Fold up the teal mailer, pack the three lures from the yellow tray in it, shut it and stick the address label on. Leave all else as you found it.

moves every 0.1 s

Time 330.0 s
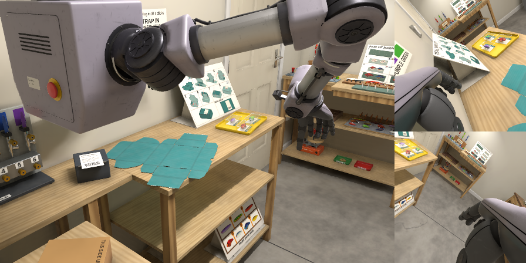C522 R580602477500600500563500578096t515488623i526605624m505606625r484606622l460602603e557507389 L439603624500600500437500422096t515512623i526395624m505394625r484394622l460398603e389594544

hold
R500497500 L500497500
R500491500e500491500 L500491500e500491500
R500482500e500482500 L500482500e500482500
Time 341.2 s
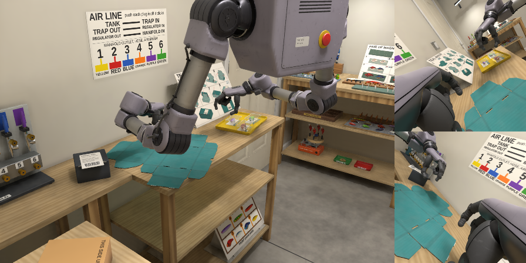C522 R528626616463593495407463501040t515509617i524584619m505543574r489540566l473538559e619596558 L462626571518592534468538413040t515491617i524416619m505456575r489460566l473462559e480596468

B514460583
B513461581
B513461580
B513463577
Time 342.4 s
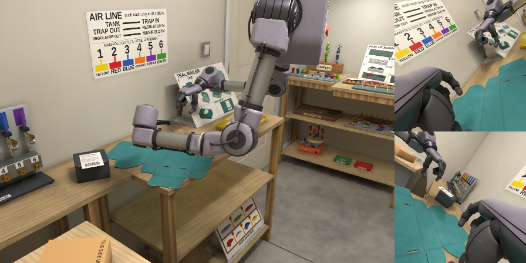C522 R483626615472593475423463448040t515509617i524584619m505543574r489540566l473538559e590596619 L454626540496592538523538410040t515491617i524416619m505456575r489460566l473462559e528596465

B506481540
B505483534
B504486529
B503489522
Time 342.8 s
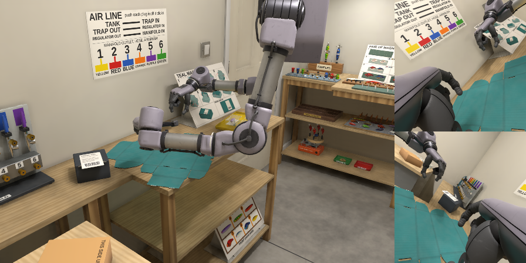C522 R476626612474593472428463441040t515509617i524584619m505543574r489540566l473538559e581596627 L455626535492592538531538413040t515491617i524416619m505456575r489460566l473462559e536596468

B502492517
B501494512
B501497506
hold
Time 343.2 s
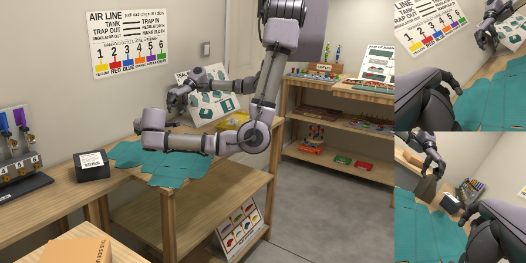C522 R474626611475593472430462439040t515509617i524584619m505543574r489540566l473538559e578596629 L455626534491592537534538414040t515491617i524416619m505456575r489460566l473462559e539596469

hold
hold
hold
R500501500500499500500 L500501501500501500500
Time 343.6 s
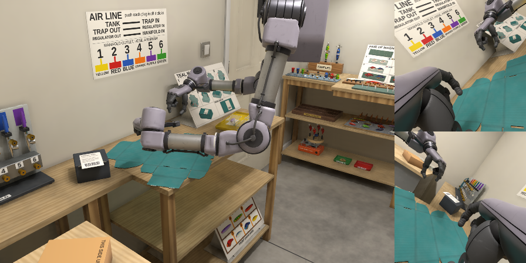C522 R474626611475593472430462439040t515509617i524584619m505543574r489540566l473538559e578596629 L455626534491592537534538414040t515491617i524416619m505456575r489460566l473462559e539596469

R498508497503496501500 L500508505498504502500
R496518494506492502500 L499517510496508505500
R494528492509487504500 L498527515493513507500
R492535492510485505500 L497534517492516509500
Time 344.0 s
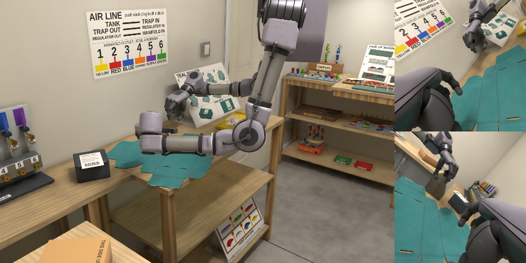C522 R472635609475594477441466426040t515509617i524584619m505543574r489540566l473538559e574596626 L454634538489594532518534407040t515491617i524416619m505456575r489460566l473462559e536596475

R491538496509488503500 L495538514494514507500
R492536500505493502500 L493537507496509504500
R493533504503496501500 L491534501498504502500
R494531506 L491531498
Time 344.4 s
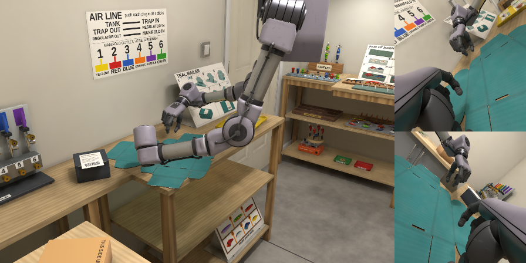C522 R469650609474595481450470418040t515509617i524584619m505543574r489540566l473538559e565596623 L451650541487595529505530405040t515491617i524416619m505456575r489460566l473462559e530596483

R496524505 L494525497
R498517503 L497518498
R500510501 L499511499
R500506500 L499506500
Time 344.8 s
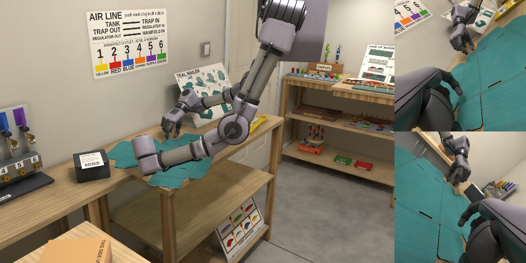C522 R468656610475595481450470418040t515509617i524584619m505543574r489540566l473538559e562595623 L450657540487595529505530405040t515491617i524416619m505456575r489460566l473462559e526595485

hold
R500501500
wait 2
L500502500
L500503500
hold
Lt499501501
Lt499502501
hold
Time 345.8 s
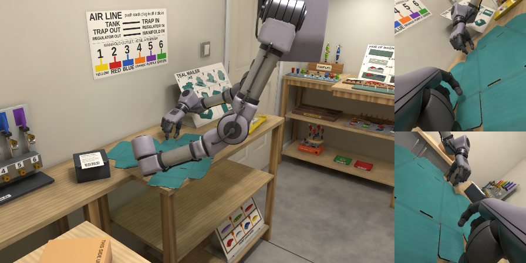C522 R468657610475595481450471418040t515509617i524584619m505543574r489540566l473538559e561595622 L450657540487595529505529405039t516490617i524416619m505456575r489460566l473462559e526595485

Lt499502501
hold
Rt500499501
R500501500 Lt498503501
R500503500
Rt499499500 Lt498503502
R500503500
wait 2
R500501499 L501502501
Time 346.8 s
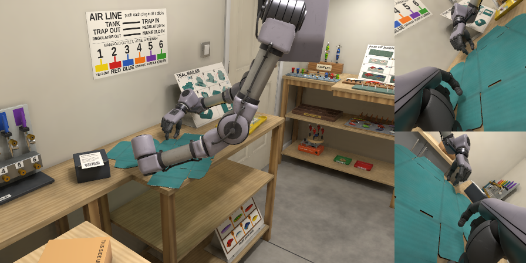C522 R468657611475595482450471418039t516510617i524584619m505543574r489540566l473538559e561595623 L450657540487595528506529405039t516491618i524416619m505456575r489460566l473462559e526595485

R500500498t498498501 L502501503t498504500
R499500496 L502501505
R499500494 L502502507
R498501493 L502502507
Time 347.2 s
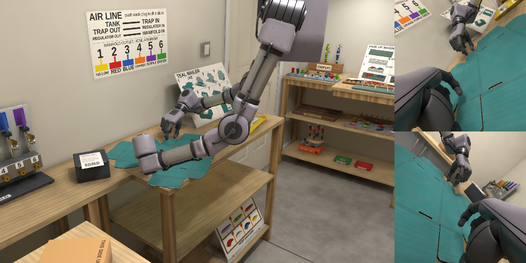C522 R467657609475595482450471418041t514508618i524584619m505543574r489540566l473538559e561595622 L450657542487595528505529405043t514494618i524416619m505456575r489460566l473462559e527595486

R499501493 L502502507t500499500
Rt501500501 L502502505t501499500
L502501503t502498500
R501499499t502501500 L502499502
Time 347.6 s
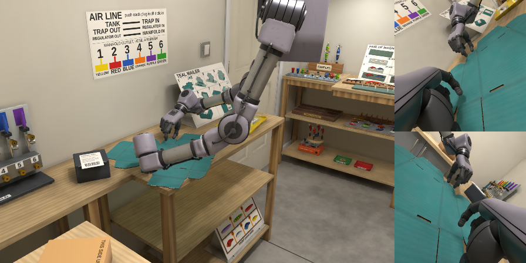C522 R467657608475595482450471418041t513507618i524584619m505543574r489540566l473538559e561595621 L450656544486595528505529404043t513494618i524416619m505456575r489460566l473462559e527595487

R501496499 L502497501t502497500
R500493499t503501499 L501493501t503496499
R499490498t503502499 L500490502
R499487496t502503499 L501487505t502496499
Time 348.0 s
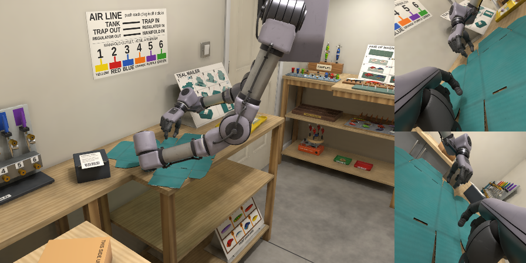C522 R467654607475595482450471418043t515506618i524584619m505543574r489540566l473538559e562595621 L451654544487595528505529405043t515494618i524416619m505456575r489460566l473462559e528595486

R498485494499501500500t502504499 L502485507501499500500t502495499
R496484492496506499500t502505499 L501484510502494498500
R494484490494512499500 L499484512504488496500
R493485486493516499500t502506498 L499485516506485496500t503494498
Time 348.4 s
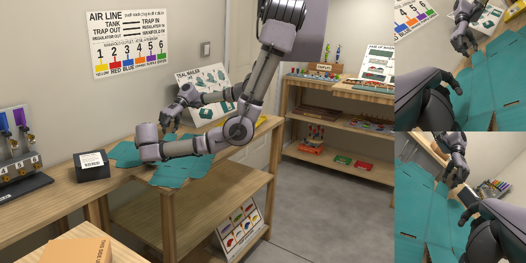C522 R465647606474595481443469424043t515505618i524584619m505543574r489540566l473538559e565596620 L450647546486595529514530406043t514494618i524416619m505456575r489460566l473462559e531596486

R492487483493518499500t503507498 L500487519506483496500
R491492480493518499500 L501492522506482496500t503494498
R491497479493518500500t503505499 L501497523506482496500t502496499
R491502480494518500500t501501501 L501502521506482497500t500499501
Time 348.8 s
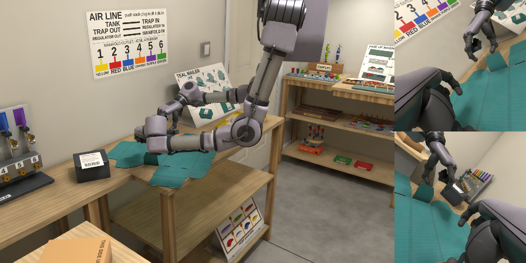C522 R462642599471594481425465443035t518514615i524584619m505543574r489540566l473538559e569599613 L450642554485594531538534414035t518486615i524416619m505456575r489460566l473462559e538599490

R492504482494518500500t499498502 L501504520505482498500t499502502
R493506484496516501500t498496502 L502506518504483498500t498503503
R495508486497514501500t497495502 L502508516503485499500t497505503
R496509487498511500500t497494502 L502509513502490500500t497506502
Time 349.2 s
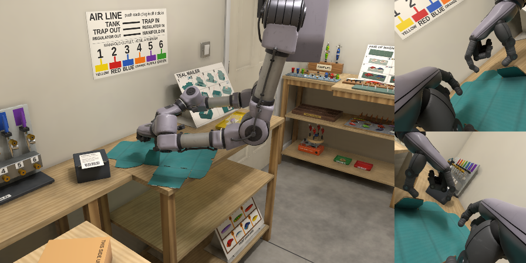C522 R458643592467593482414463464035t518514616i524584619m505543574r489540566l473538559e572600604 L450643562480593532559537428034t518485617i524416619m505456575r489460566l473462559e545600497

R497511489499507500500t496493502 L502511511501494500500t496508501
R498514493t496493501 L502515506500497500500t496508501
R499516497t498496500 L501516503t498505500
R500516500 L500516501
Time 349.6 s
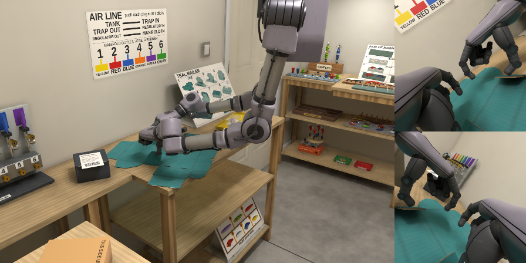C522 R457649589466593483412463470042t514507618i524584619m505543574r489540566l473538559e571600600 L451649565479593531563537432042t514493618i524416619m505456575r489460566l473462559e546600501

R500516501 L500516499t500501500
R501512501 L500512499t501500500
R501507500t501500500 L500507500
L500501500t501499499
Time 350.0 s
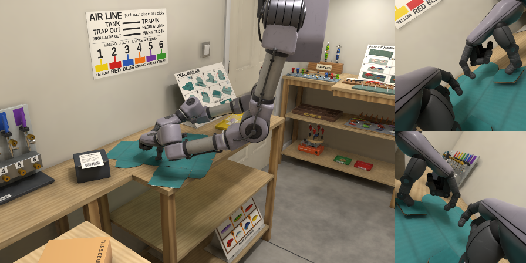C522 R457654589466593483412463470042t514507618i524584619m505543574r489540566l473538559e570600600 L451654564479593531563537432043t514494618i524416619m505456575r489460566l473462559e545600501

R500498501t501501500 L500497499
R501487506 L499488493
R504477514500499500500t501501500 L497478486500501500500t501499500
R507475522501494500500 L496476478499506501500t501499500
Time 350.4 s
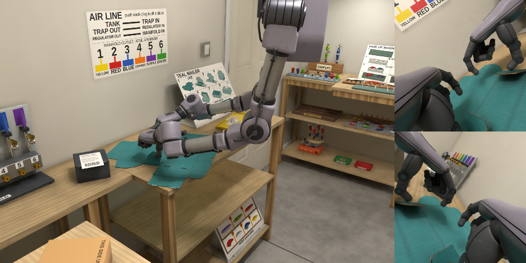C522 R458649592466593483412463470041t515508618i524584619m505543574r489540566l473538559e572600602 L450649562479593531562537431041t515492617i524416619m505456575r489460566l473462559e546600498

R511478528502489500500 L497478471499511501500
R517480527503483501500 L503480468498517502500t500499500
R525484522504479502500 L512483469496521503500
R536491516505478501500 L525491469496522504500
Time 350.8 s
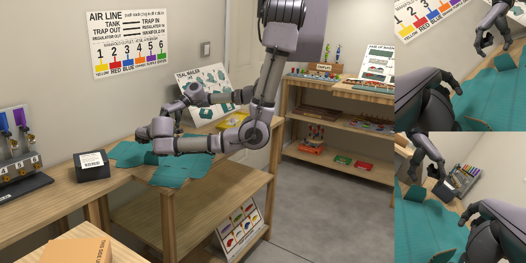C522 R466640602469593480422463449041t515508618i524584619m505543574r489540566l473538559e576599615 L452640549482593532544536418040t515491617i524416619m505456575r489460566l473462559e542599486

R545499511505481501500 L535499470496519503500
R550506506504484501500 L542506471496516502500
R551509502504486501500 L544509475497514502500
R550511497504488500500 L547511480497512502500
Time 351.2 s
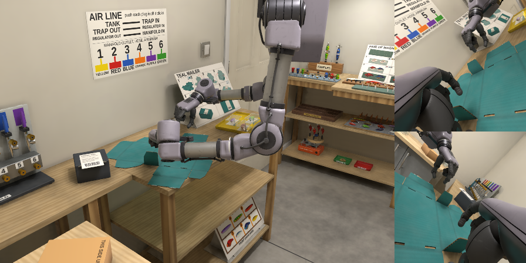C522 R486641605472594480438467429041t515508618i524584619m505543574r489540566l473538559e589598623 L468641537486594531521533408040t515491617i524416619m505456575r489460566l473462559e551599473

R550512492503491500500 L548512485498509502500
R549513489503492500500 L548513488498508502500
R547514488503493500500 L547514489498507502500
R534517491502495500500 L535517492498505501500
